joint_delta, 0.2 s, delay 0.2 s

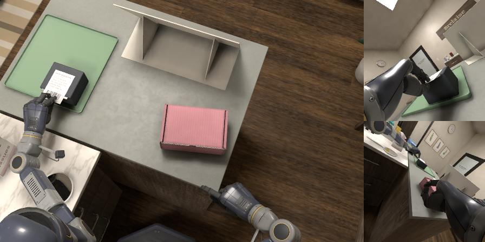R joints 26 -4 -7 108 59 -98 -77, 360 -112 991, 12 35 -93, 31 87 37, 0, tips 33 78 94, 29 110 121, 5 40 64, -10 37 59, -22 38 55. L joints 64 8 -1 69 106 -51 -111, 453 537 971, 80 21 -56, -54 -14 -83, 0, tips 15 -37 124, 24 -51 126, 5 -52 125, -10 -40 60, -21 -39 54. Torso joints 723. Base. Camera 180 -54 2096, 31 13 -94, 38 -92 0

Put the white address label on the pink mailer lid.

R501498501503501498499500t500500500i500500500m500500500r500500500l500500500 L513485506550462492550500t502484494i497510496m500507497r500499497l500500498 B500500500
